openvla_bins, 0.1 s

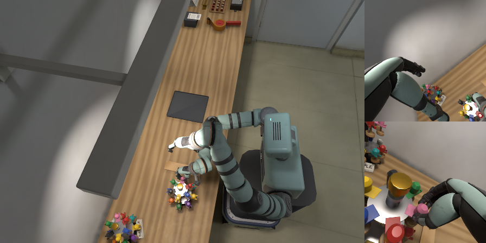R 1 310 1299, -5 69 72, -92 -32 24, 16, tips 14 24 104, 18 53 105, 4 53 105. L 8 109 926, 6 49 87, 99 7 -10, 81, tips 13 10 103, 18 -89 104, 3 -90 105. Base. Camera 1498, -6 -49 -87

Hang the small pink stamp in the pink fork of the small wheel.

128 128 128 128 128 128 51 128 126 128 128 130 128 128 130 128 128 128 128 128 128 128 255 128 128 128 128 128 128 128 128 128 128 128 128
